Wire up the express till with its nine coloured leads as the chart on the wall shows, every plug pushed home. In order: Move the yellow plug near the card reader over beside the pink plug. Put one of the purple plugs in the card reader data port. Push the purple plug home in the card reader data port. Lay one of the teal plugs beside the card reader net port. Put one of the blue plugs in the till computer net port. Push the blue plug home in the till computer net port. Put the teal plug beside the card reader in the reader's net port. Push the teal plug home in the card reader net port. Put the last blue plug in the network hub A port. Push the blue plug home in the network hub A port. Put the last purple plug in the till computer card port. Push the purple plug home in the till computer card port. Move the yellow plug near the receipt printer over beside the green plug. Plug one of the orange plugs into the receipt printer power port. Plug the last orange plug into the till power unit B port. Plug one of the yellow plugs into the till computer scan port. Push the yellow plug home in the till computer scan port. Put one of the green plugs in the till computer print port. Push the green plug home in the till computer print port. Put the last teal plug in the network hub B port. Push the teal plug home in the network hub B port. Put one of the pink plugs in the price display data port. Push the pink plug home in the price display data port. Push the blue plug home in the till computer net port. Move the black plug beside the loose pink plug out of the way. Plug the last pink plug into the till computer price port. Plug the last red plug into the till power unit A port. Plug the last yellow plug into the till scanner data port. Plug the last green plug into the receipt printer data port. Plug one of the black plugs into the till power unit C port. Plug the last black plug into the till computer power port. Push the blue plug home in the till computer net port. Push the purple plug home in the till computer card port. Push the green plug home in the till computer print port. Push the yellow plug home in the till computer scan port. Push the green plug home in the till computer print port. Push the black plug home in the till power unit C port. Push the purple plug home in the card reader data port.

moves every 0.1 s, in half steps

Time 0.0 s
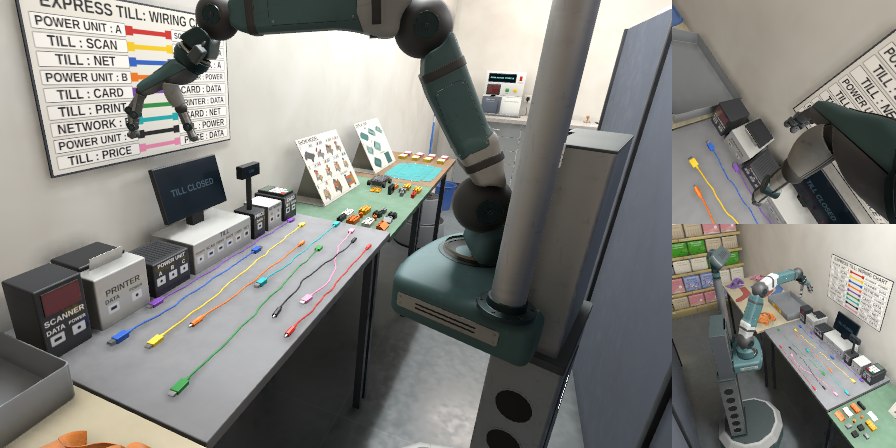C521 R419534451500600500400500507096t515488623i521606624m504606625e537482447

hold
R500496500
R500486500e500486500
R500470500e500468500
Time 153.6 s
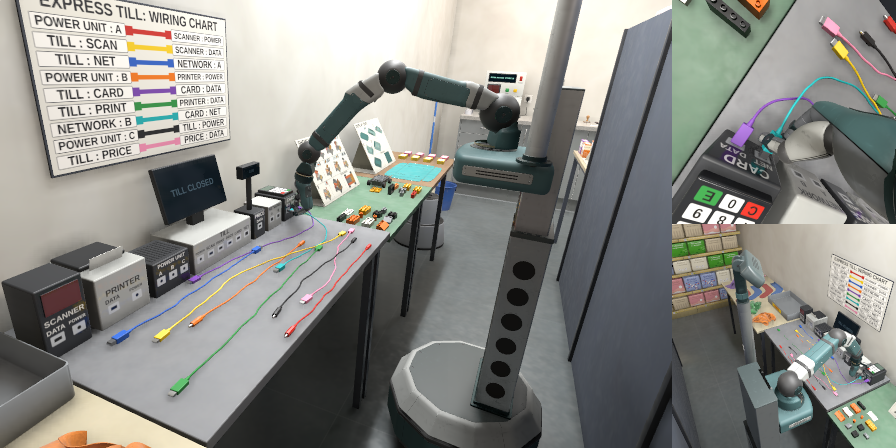C521 R465624604436568535555572458000t546545618i520549621m505536570e544505586

R494498501
R492498500
R492500500
hold
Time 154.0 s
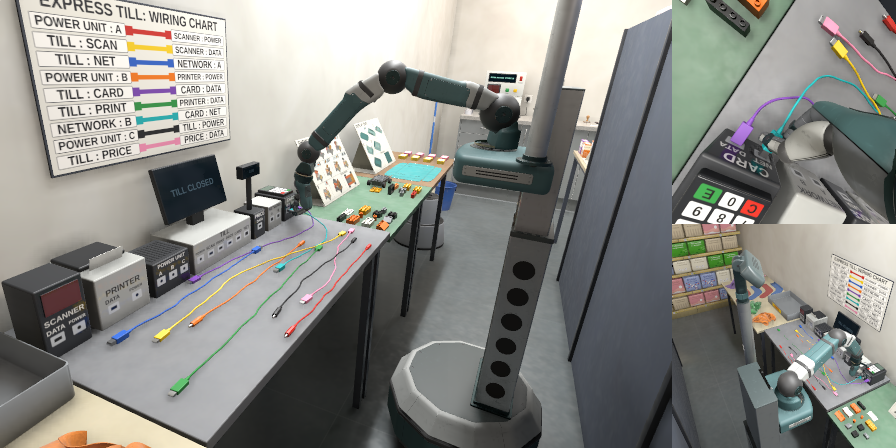C521 R465624603436569535555572458000t546546618i520548621m505536570e543505586

R495500503
hold
hold
R495500505500494502500
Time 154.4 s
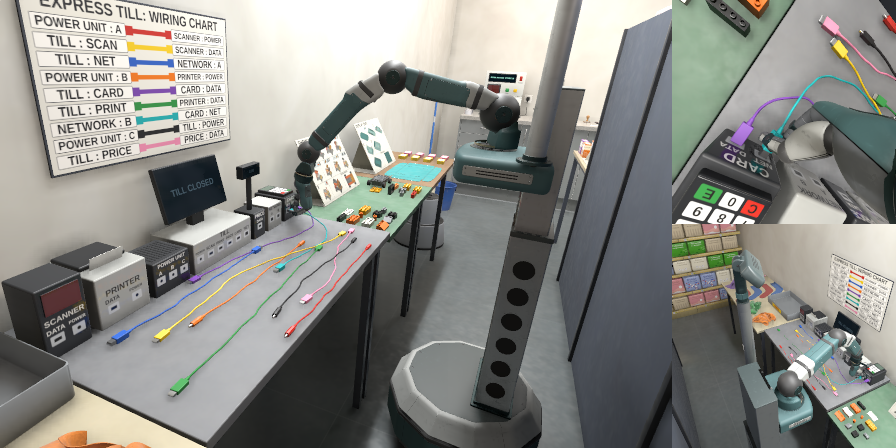C521 R465624604436569535555572458000t546546618i520548621m505536570e543505586

R495500505502490501500
hold
R493500506
hold
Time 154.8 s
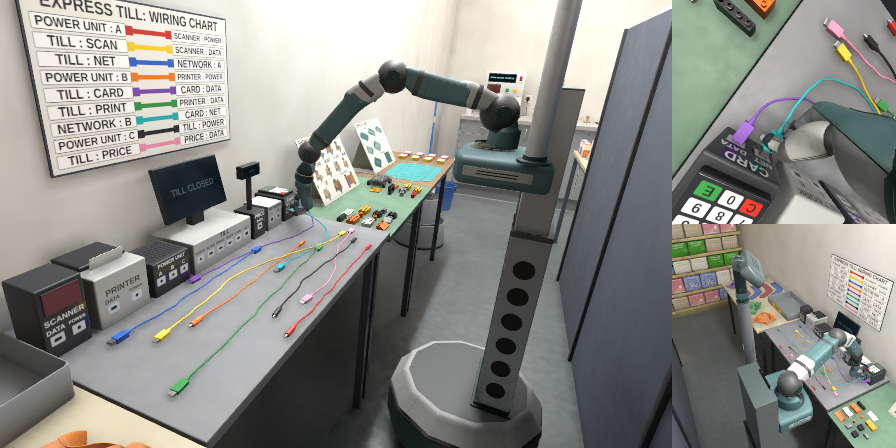C521 R465624604435568533556573461000t546547618i520549621m505536570e544505586

hold
R491500504
R490500502
R490500502
R490500502
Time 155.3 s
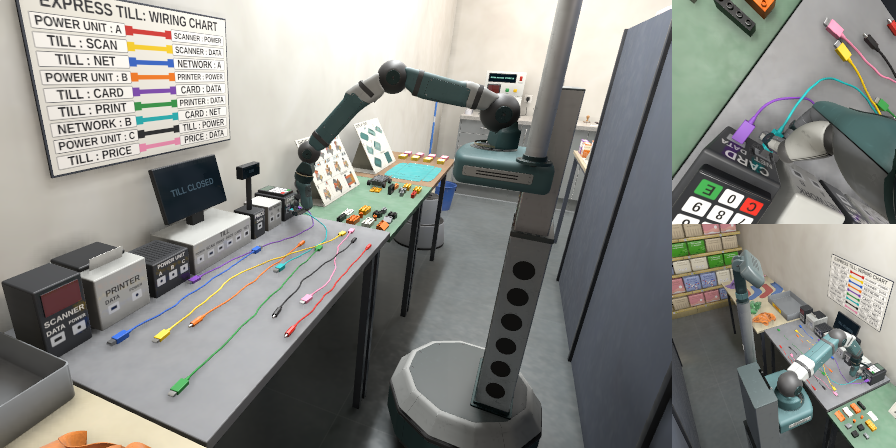C521 R465624604435568533556573460000t546548617i520549621m505536570e543505586

hold
R491500504
hold
hold
R497502503500496500500
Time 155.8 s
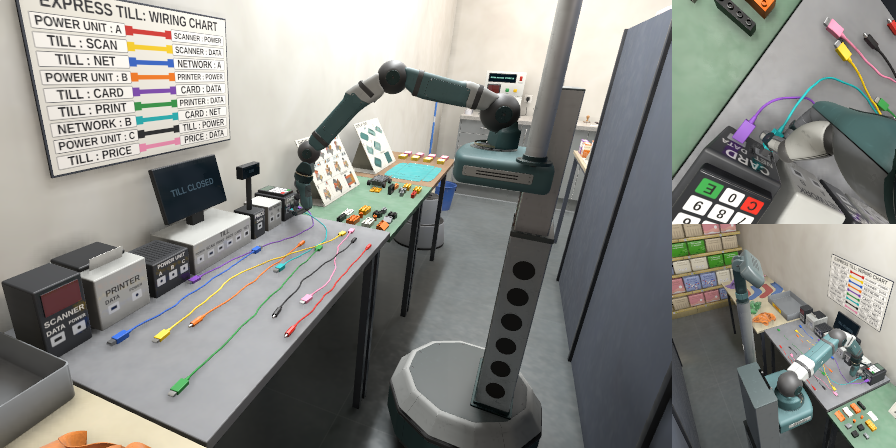C521 R465624604435568533556573460000t546548617i520549621m505536570e543505587

R498504500502492500500
R498502499
hold
R494502500
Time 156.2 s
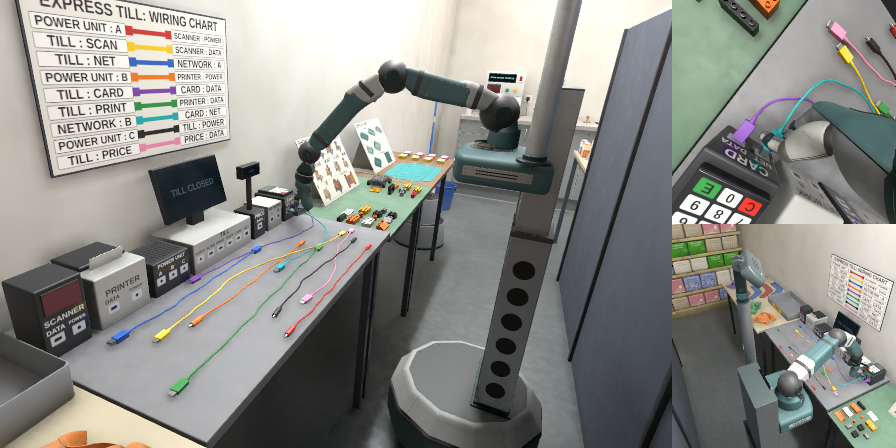C521 R465624604434568531557573462000t547547617i520548621m505536570e544505587

hold
R495500503
R498500507
R498498507
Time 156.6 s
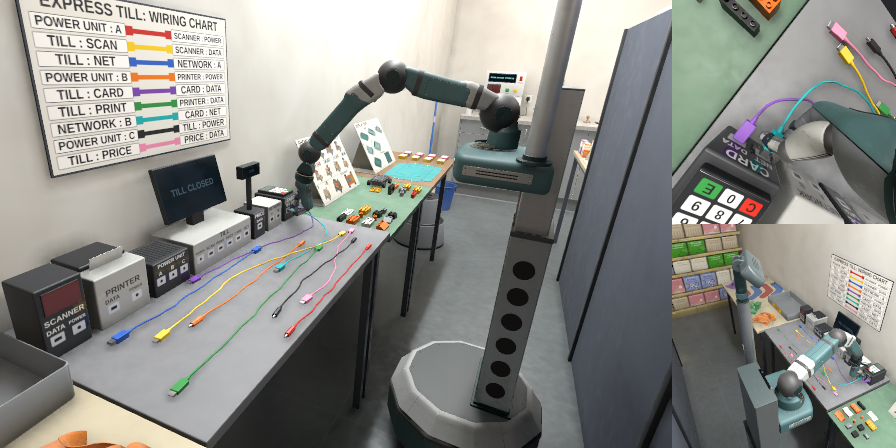C521 R465624604434568531557573463000t546547617i520548621m505536570e544505587

R495496503
R492496500
R491498498
R491500498
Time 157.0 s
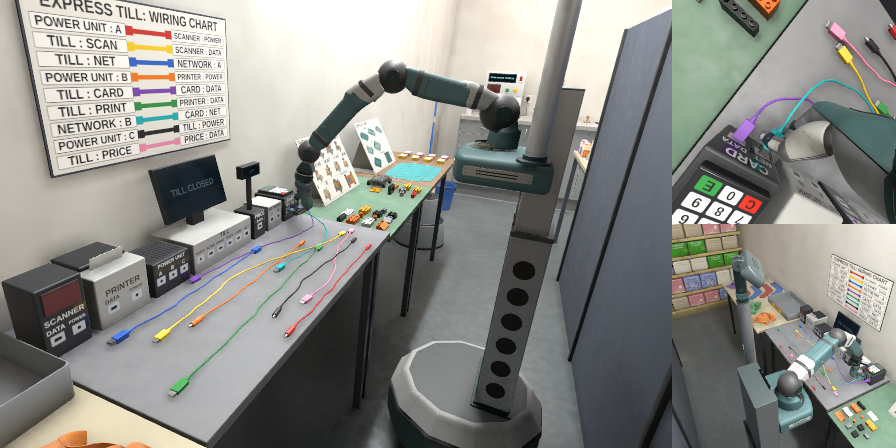C521 R465624604434568531557573462000t547548617i520548621m505536570e544505587

hold
R495502503
R496502507
hold
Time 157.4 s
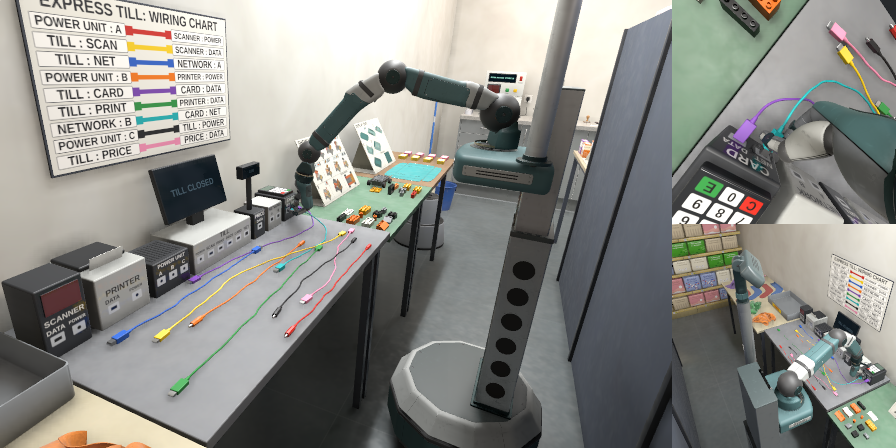C521 R465624604434568531557573463000t547548617i520548621m505536570e544505587

hold
R493500504
R492500502
hold
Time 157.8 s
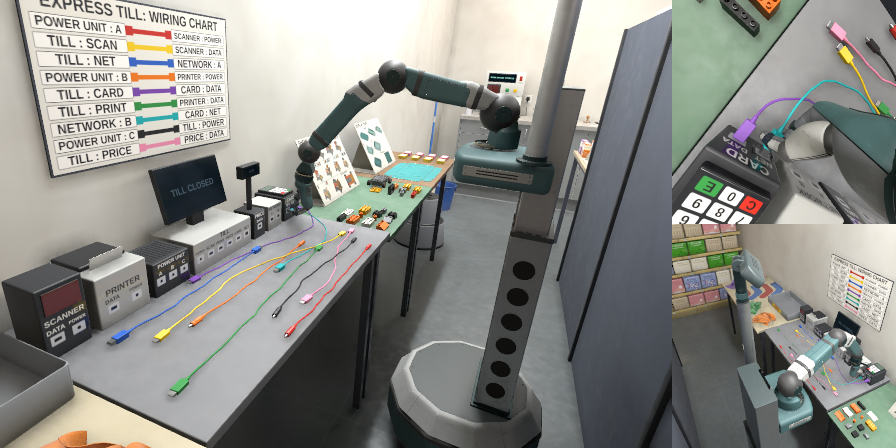C521 R465624604434568531557573463000t547548617i520548621m505536570e544505587

hold
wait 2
R500502500
R507502496
R513500495
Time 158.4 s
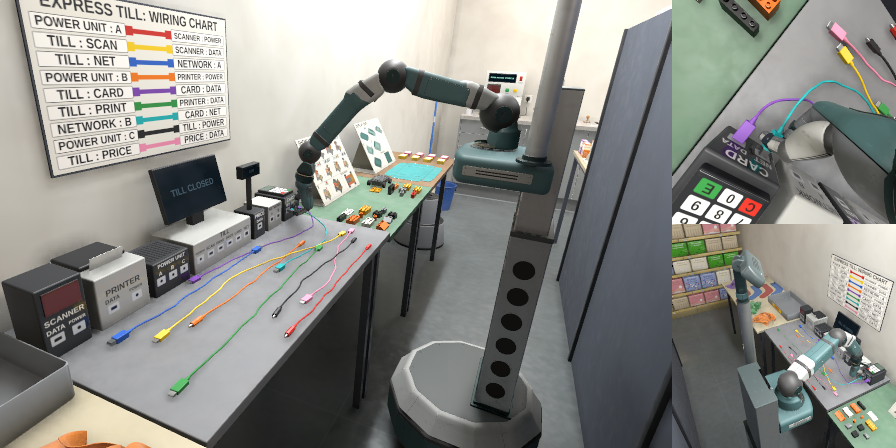C521 R465624604434568531557573463000t547546617i520547621m505536570e544504587

R515500494
R511498495
R505500497500500500500
hold
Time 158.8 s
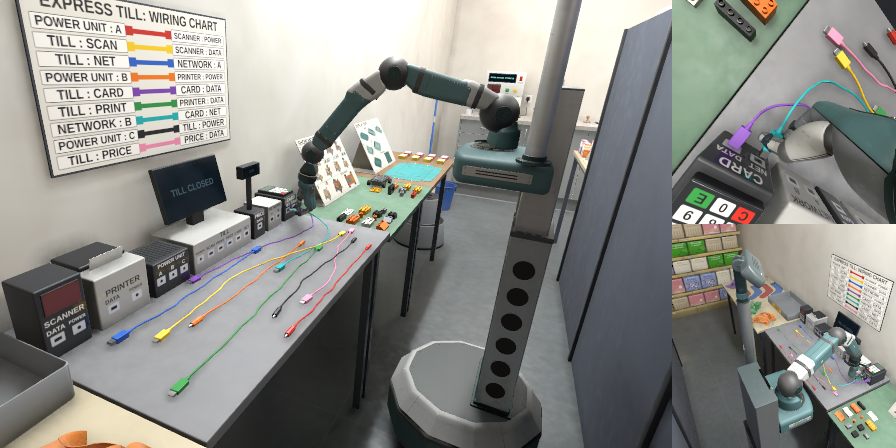C521 R467624603433568531557573463000t547546618i520547621m505536570e544502586

hold
Rt492503501
Rt491504501
hold
Rt493503500i500496498
hold
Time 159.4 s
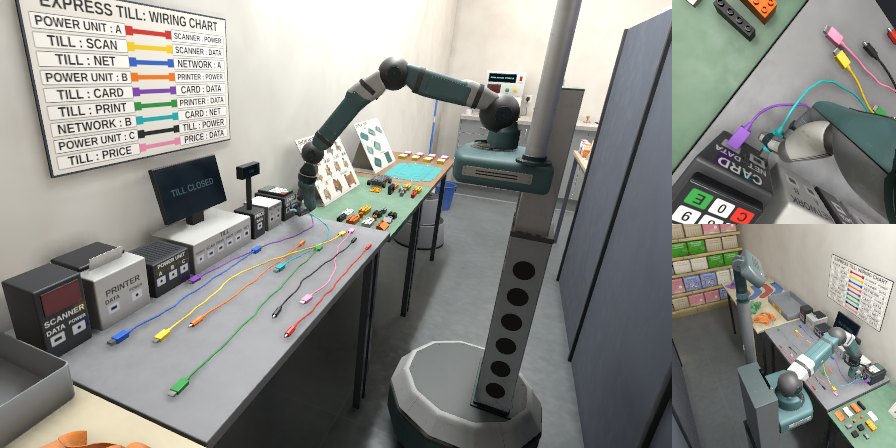C521 R467624602433568531557573463000t546546618i520547621m505536570e544503586

hold
hold
hold
hold
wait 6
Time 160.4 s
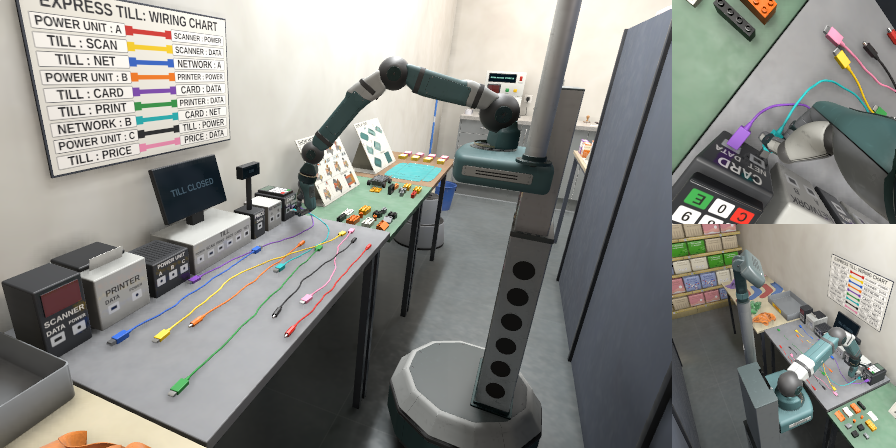C521 R467624602433568531557573463000t546547617i519547621m505536570e544503586

R513500495500500498500
R524502488499502494500
R520504481497504488500
R511508479498506482500
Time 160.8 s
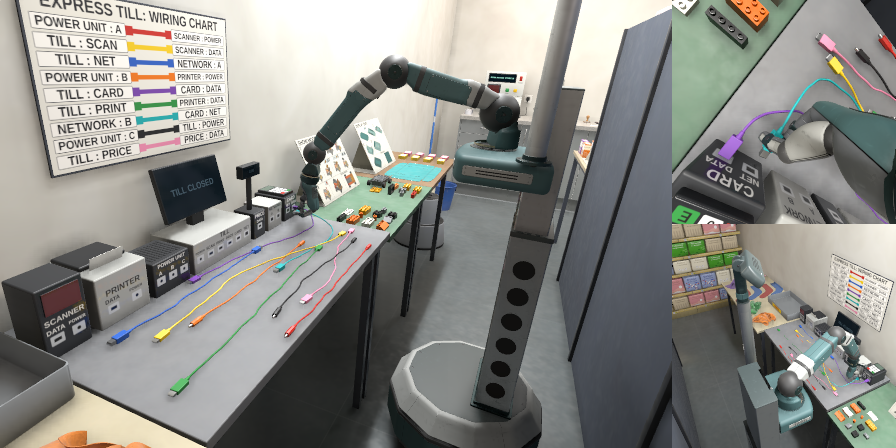C521 R471624601436570531559571462000t546547617i519547621m505536570e544502585

R505514480497508480500
R504516483497508480500
R503518487499504486500
R502524493500502492500
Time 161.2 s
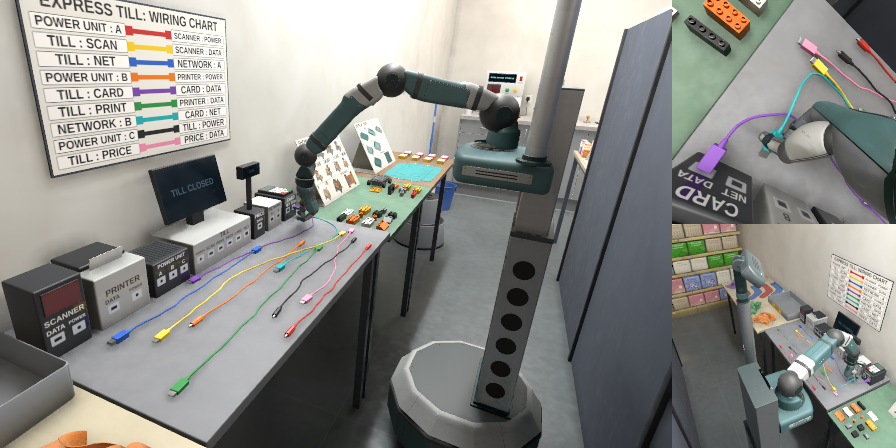C521 R472628596448579533567561457000t546547617i519547621m505536570e542508583

R501526498
R500520500
R500512500
hold
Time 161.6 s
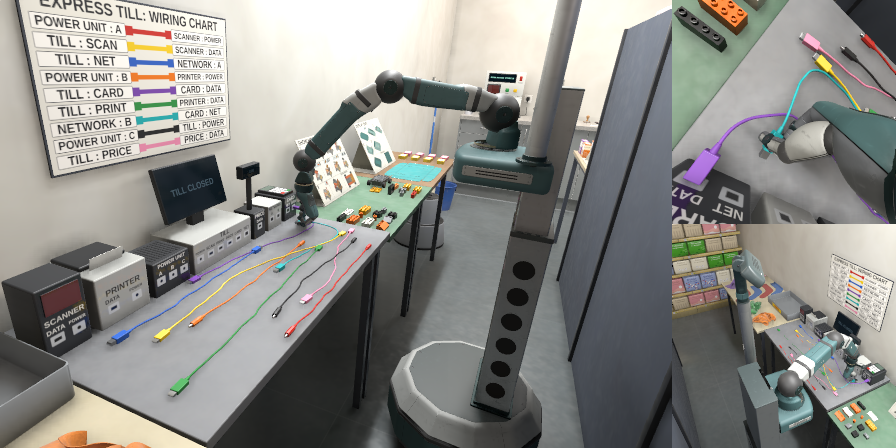C521 R473632596450580533567560457000t546546617i519546620m505536570e542512583

hold
hold
Rt501503499
hold
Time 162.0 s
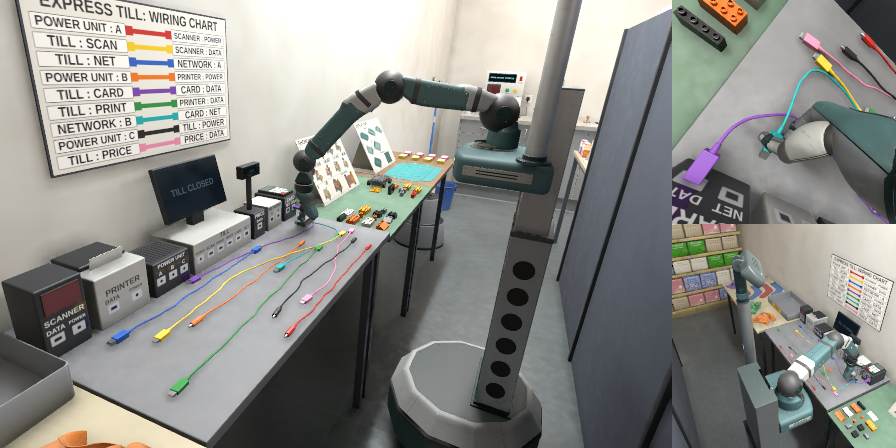C521 R473632596450580533567560457000t547546617i519546620m505536570e542512583

hold
Rt501502499i500499499
Rt502501499
hold
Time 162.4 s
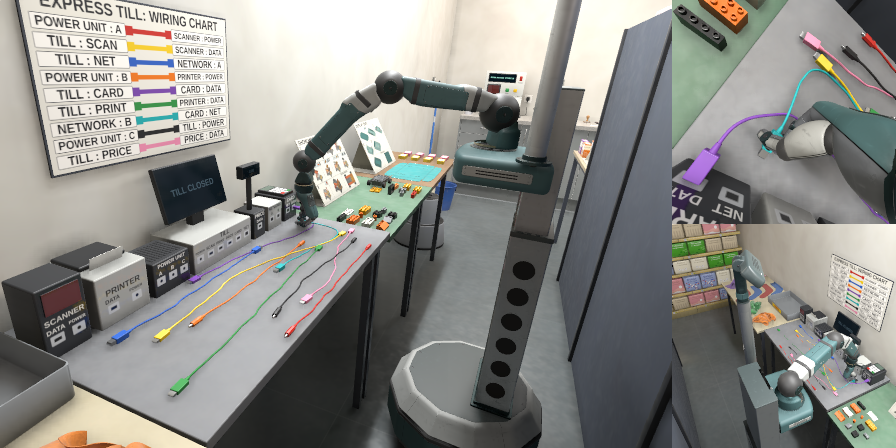C521 R473633596450580533567560457000t551547616i519545619m505536570e542512583

hold
hold
hold
R500482500t515503492i500499499
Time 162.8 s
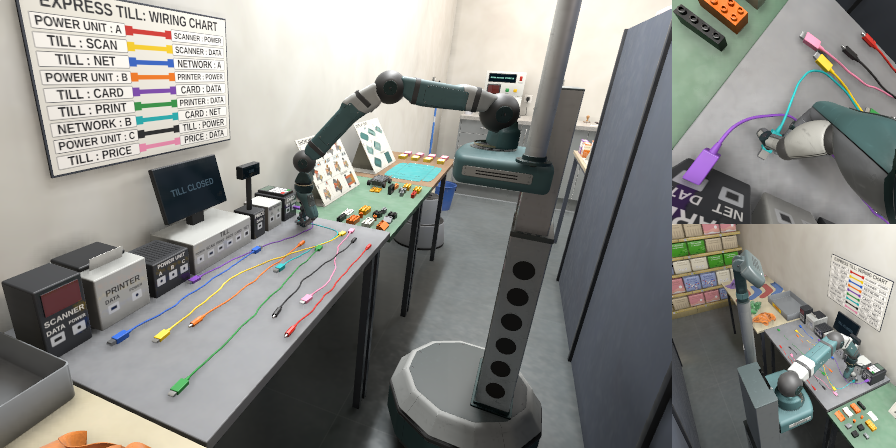C521 R473633596450580533567560457000t552548616i519544619m505536570e542512583

R502464501
R509458502500504500500t514503493
R519460503500510500500t504501498i500499500
R532454506500518500500t499500501
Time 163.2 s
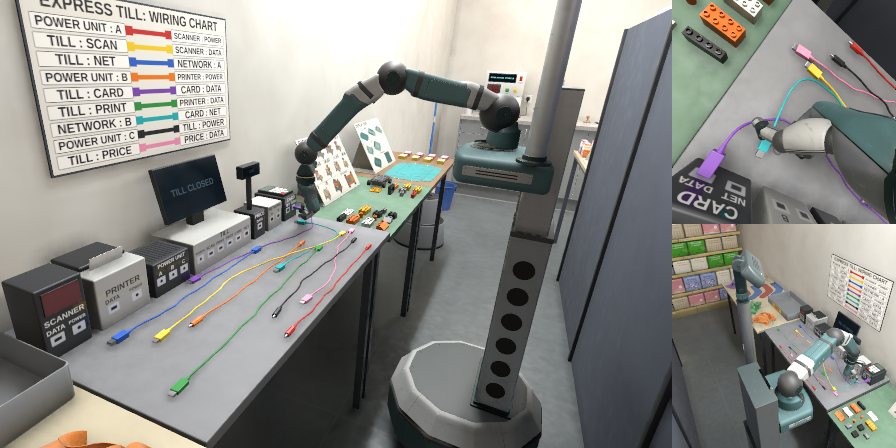C521 R475625596451580534566560454000t567551608i519543618m505536570e543504583

R549444508500526500500t497500502
R569440512500536500500t497500501
R582440516500544500500
R590448521500552498500t499500500
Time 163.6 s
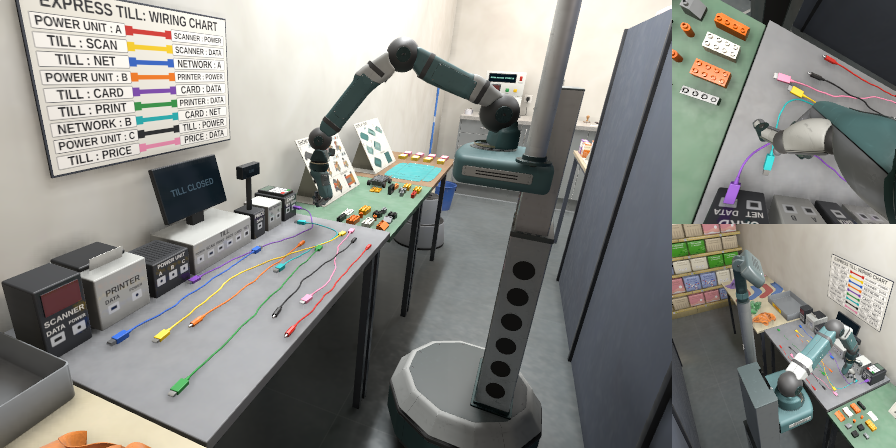C521 R489612599460579546552561440000t564551609i519543618m505536570e550487584

R594456522500556498500
R597460523500558498500
R597460525500558498500
R595460526500558498500
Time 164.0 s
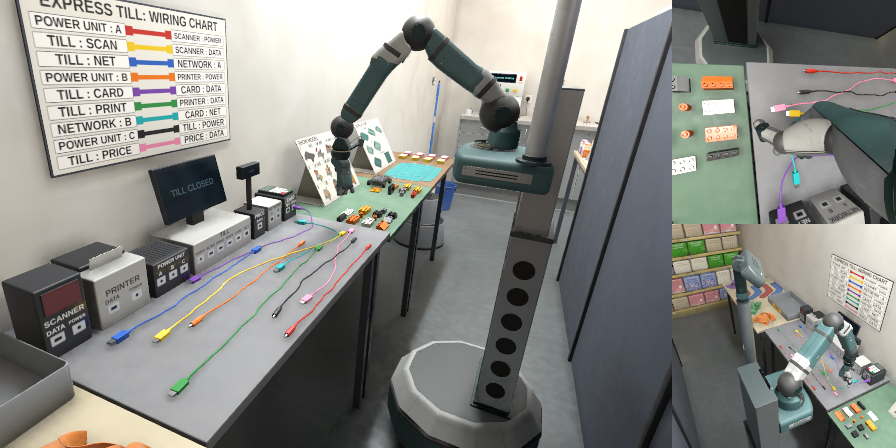C521 R507604604479580557526560425000t564551609i519543618m505536570e560472587

R595460526500558498500
R596460528500560498500
R596460528500560498500
R596462528500558498500
